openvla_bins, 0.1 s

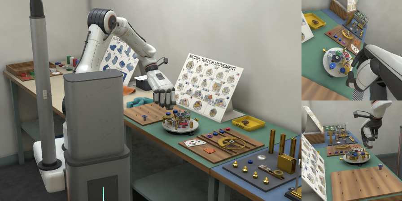R 69 41 2177, 0 94 35, 56 29 -77, 9, tips 24 45 155, 25 88 157, 9 62 105, -14 57 94, -30 55 84. Base. Camera 872, 0 -94 -34

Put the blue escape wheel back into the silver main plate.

112 128 140 129 140 133 17 128 128 128 128 128 128 128 128 128 128 128 128 128 128 128 128 128 128
